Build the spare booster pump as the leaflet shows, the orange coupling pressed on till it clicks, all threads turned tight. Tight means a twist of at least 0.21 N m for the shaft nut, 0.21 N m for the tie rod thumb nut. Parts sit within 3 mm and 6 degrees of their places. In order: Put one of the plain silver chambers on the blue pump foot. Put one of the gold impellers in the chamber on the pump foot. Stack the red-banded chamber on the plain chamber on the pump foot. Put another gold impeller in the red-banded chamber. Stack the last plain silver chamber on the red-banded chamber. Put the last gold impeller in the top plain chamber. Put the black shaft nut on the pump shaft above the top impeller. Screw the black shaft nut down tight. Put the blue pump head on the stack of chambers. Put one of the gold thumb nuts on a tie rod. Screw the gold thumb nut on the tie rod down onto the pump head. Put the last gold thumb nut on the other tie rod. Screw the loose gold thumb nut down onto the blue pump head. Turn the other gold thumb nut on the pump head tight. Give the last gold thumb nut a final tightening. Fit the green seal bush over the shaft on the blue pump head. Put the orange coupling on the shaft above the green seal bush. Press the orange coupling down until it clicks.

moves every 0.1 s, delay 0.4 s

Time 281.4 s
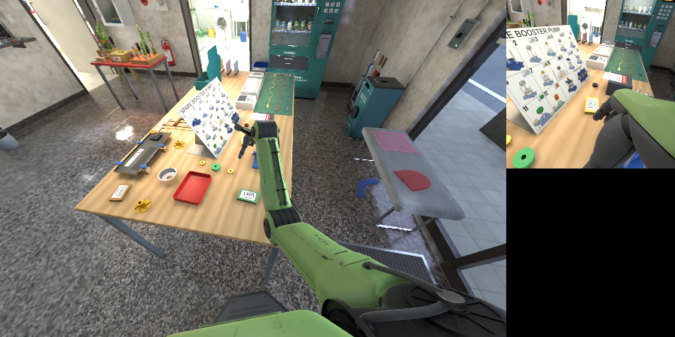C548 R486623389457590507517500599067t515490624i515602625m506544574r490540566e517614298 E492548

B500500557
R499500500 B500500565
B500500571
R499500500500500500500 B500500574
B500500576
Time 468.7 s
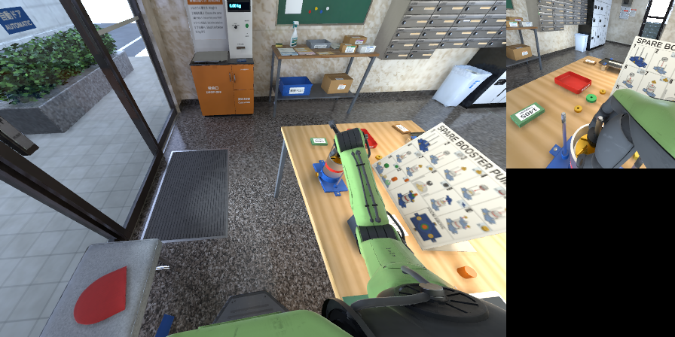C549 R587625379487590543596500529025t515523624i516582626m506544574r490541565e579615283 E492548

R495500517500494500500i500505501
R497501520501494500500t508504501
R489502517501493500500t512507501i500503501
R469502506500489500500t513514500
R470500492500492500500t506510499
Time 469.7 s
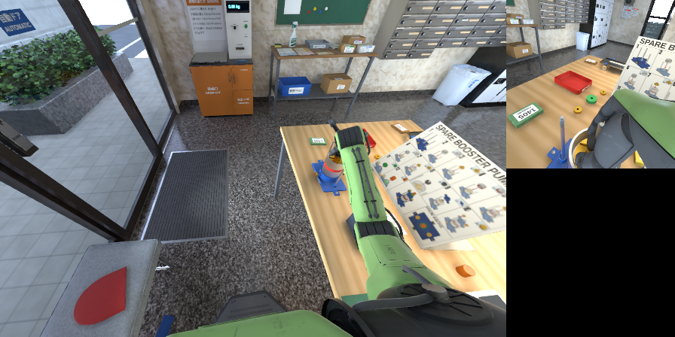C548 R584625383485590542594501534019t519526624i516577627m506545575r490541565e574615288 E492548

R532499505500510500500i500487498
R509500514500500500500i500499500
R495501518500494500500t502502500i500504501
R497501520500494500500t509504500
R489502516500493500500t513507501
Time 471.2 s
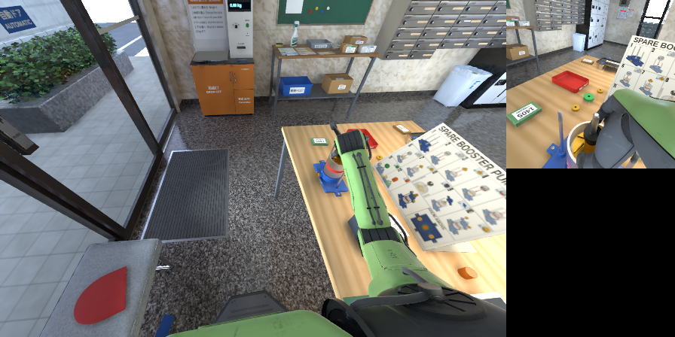C549 R587625377488590542596500527023t516524624i515582626m506543574r490541565e580615283 E492548

R496501521501494500500t509503501
R489501516500493500500t513506501
R469502505500489500500t514513500
R469501493t506510499
R486499486501499500500t499502500m500498500
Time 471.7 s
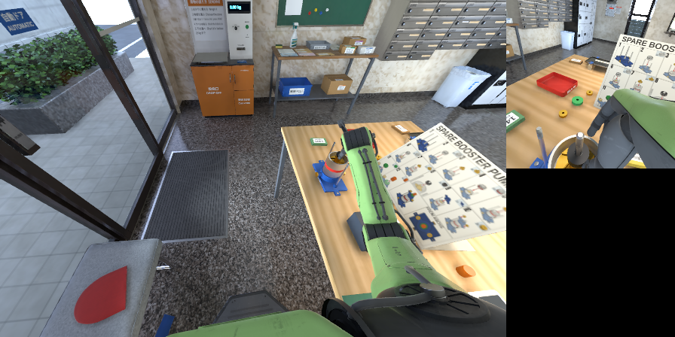C548 R594625383490590542597500524025t505516624i515569625m506543574r490541565e579612290 E492548

R501499484500505499500t497499500m500498499
R502500480499506500500t497498500i499490499
R513500481499508500500t498498500i499485498
R533499492500512500500i499481498
R531499505500509500500i500488498
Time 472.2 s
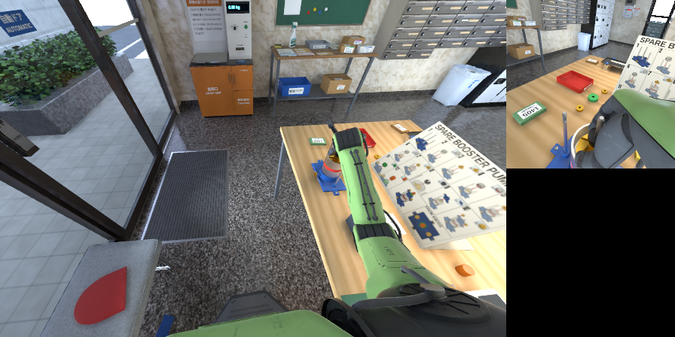C549 R586625381486590542595500532021t518525624i516580626m506544574r490541565e578615285 E492548

R509501514499500500500i500499500
R495501517500494500500t503503500i500504501
R497501520501494500500t509504500
R490502516500493500500t512508500
R469502506500489500500t513514500
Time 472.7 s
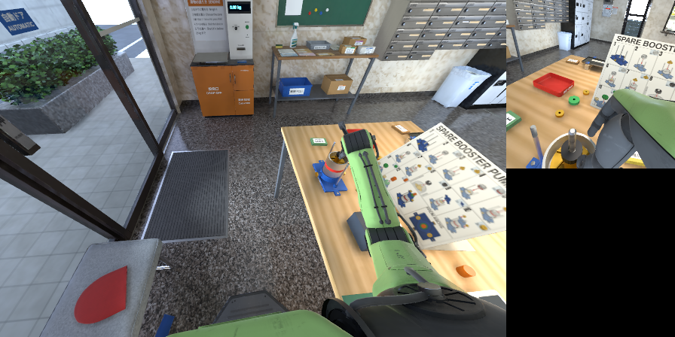C548 R597625379492590543598500518019t510520624i515565624m506543574r490541565e582613286 E492548

R470501493t506511499
R486498486501499500500t499501500m500499500
R500499484500505499500t496498500m500498500
R501500480499506500500t496497500i499490498
R506499480499505500500i499485498
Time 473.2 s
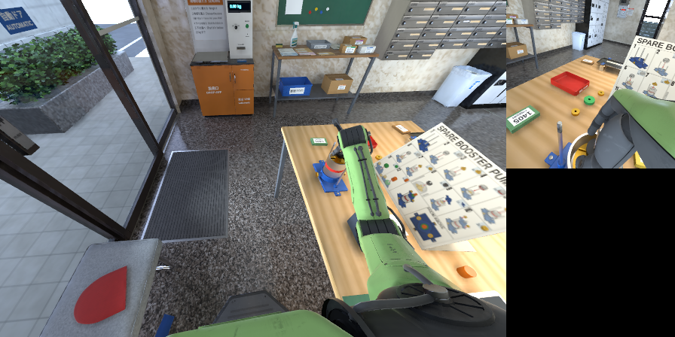C548 R586626384486590541594500533018t518525624i515570626m506546574r490541565e575615288 E492548

R514499491500506500500i500480498
R513499504i502484498m500501500
R505500513500500500500i501497500
R500501512499497500500i500503500
R499500505500498500500i500504501
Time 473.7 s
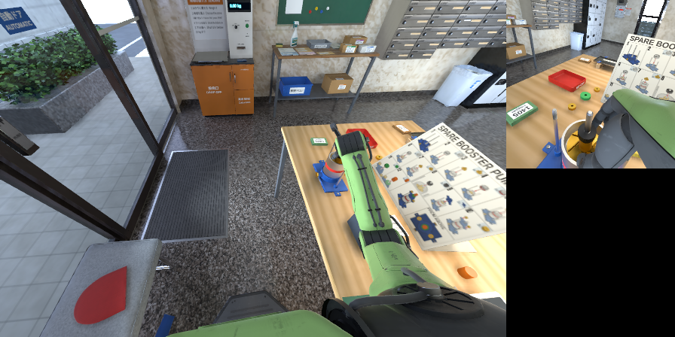C548 R588626377489590542597500526019t515524624i514573625m506543574r490541565e580615284 E492548

Ri499503500
hold
R500500500
R499500505500499500500
R496499512500496500500
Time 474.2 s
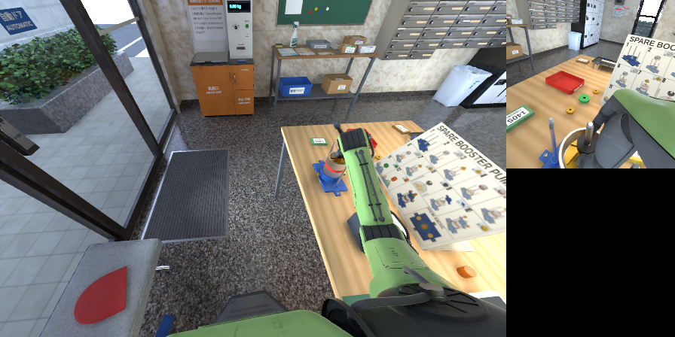C548 R591626381489590542597500526018t515524624i515569625m506544574r490541565e579614286 E492548

R489499512500494500500
R478499504500493500500
R480499496
R496500491500502500500m500498501
R504501486499506500500i501490499
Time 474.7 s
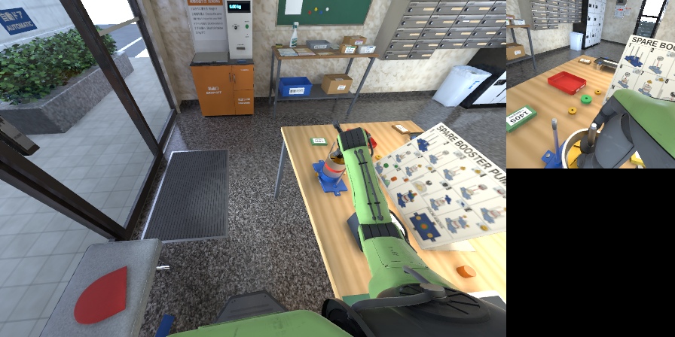C548 R589625384487590542595500530018t515524624i515570625m506544574r490541565e577614288 E492548

R503500479499505500500i500487499
R513500480499507500500i500484499
R533500491500512500500i500479498
R531499505500510500500i501485498m500501500
R509500514499500500500i499501500
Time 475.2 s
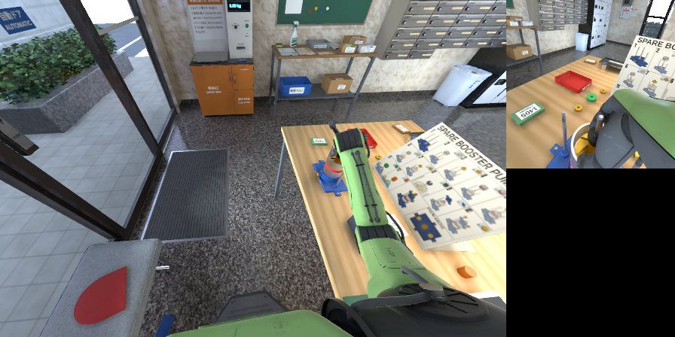C549 R586625379487590542595500530024t515524624i516582626m506543575r490541565e579615283 E492548

R495501517500494500500i499506501
R497501520500494500500t509504501
R490502516500493500500t512507501
R470502505500490500500t512513500i500502500
R470501492501492500500t504508499
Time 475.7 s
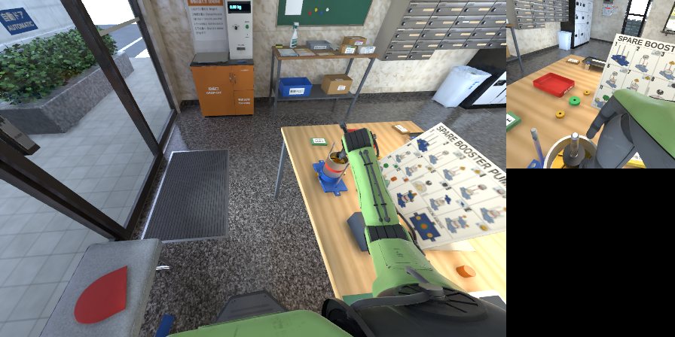C548 R595625381490590542598500522020t507519624i515565625m506544575r490541565e580613288 E492548

R486498486502499500500t498501500m500497499
R499499484500505499500m500496499
R500500480499506500500t497498500i499490499m500499499
R514500481499508500500i500485499
R534499492499512500500i500479498
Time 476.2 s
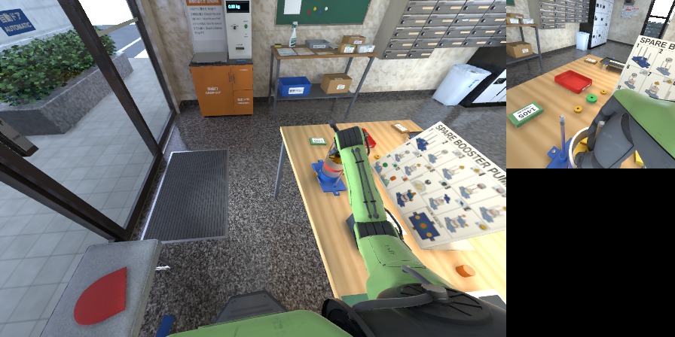C548 R583626383484589542594500534020t519526624i515577626m506545575r490541565e574615287 E492548

R532499505500509500500i501486498
R509500514500500500500i500499500m500500501
R496501517500495500500i500504501
R498501520500494500500t508505500
R490501516500493500500t511509500
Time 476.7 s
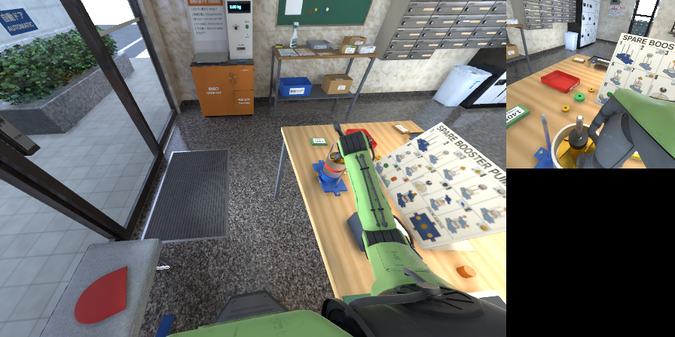C548 R595626378492590543598500519017t514523624i515567625m506543574r490541565e582613286 E492548

R469501505500490500500t512515500
R469500492501492500500t506511499
R485499487502499500500t499501500i499501500m500499500
R500499484500505499500t497497500m500498499
R501500480499505500500i499490498
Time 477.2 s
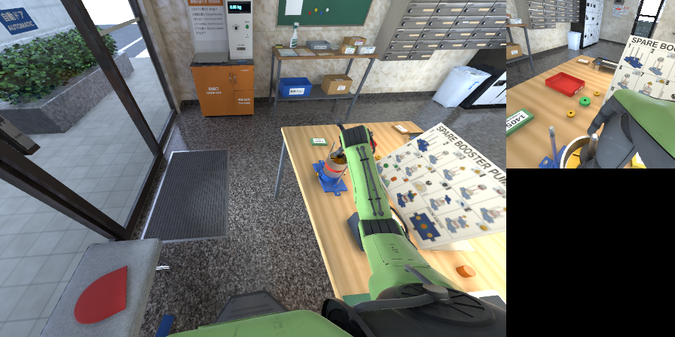C549 R591626385487590541596500529020t515521625i516569626m506544575r490541565e577613288 E492548

R513500481499507500500t498498500i499485498
R533499492499512500500i500479498
R532499505500510500500i501487498
R509501514500500500500i500499500
R496501517500494500500t503503500i500504501
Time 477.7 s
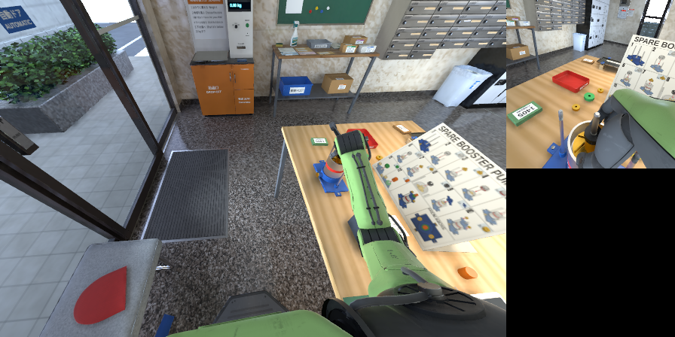C549 R587626377488590542596500528024t516524624i515583626m506543575r490541565e580616282 E492548

R497501520500494500500t509505500i500505501
R490502516500493500500t511508500
R470502505500490500500t511514499
R470500492501492500500t505509499
R485498486501499500500t499501500m500498500
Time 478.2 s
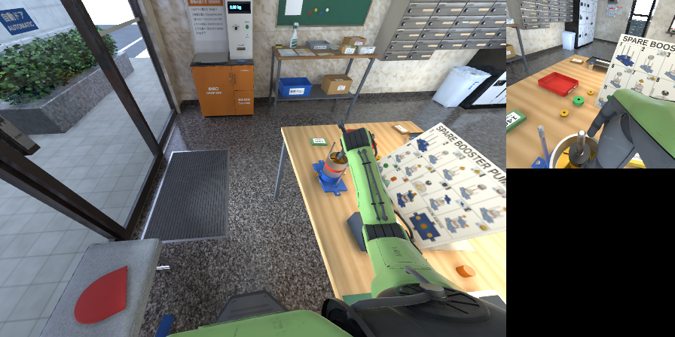C548 R594626383489590542597500524026t507515624i515568625m506543574r490541565e579612289 E492548

R499499484500505499500t497498501m500498499
R501500480499505500500i499490499
R514500481499508500500t498498500i499485498
R533499492500512500500i499479498
R531499505500509500500i500487498
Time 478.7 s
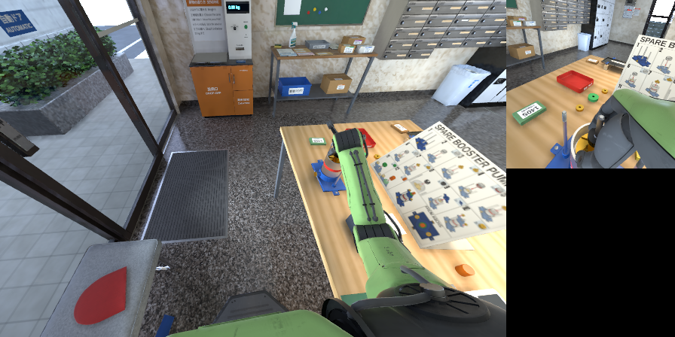C549 R585626381486590542595500532021t518526624i516581626m506544575r490541565e577615285 E492548

R509500514499500500500i500499500
R496501517500494500500t502504500i500504501
R498501520501494500500t508506500i500505501
R490501516501493500500t511509500
R469501505500490500500t511515499
